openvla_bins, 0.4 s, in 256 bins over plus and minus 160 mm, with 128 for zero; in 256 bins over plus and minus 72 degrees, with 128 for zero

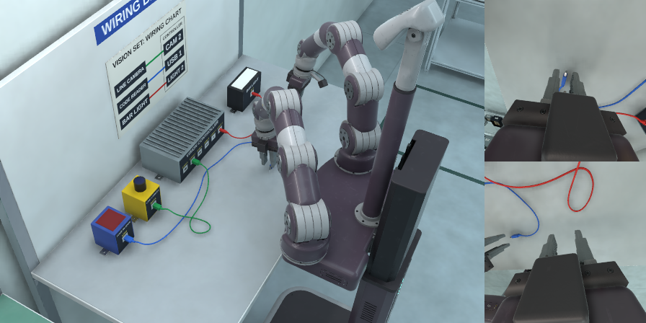R 188 -214 2134, -16 73 67, 47 -54 70, 38. L 92 0 2038, 10 74 66, -89 -23 39, 24. Base. Camera 2312, 2 -70 -71

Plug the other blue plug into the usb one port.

128 128 128 128 128 128 103 126 141 138 129 129 129 65 128 128 128
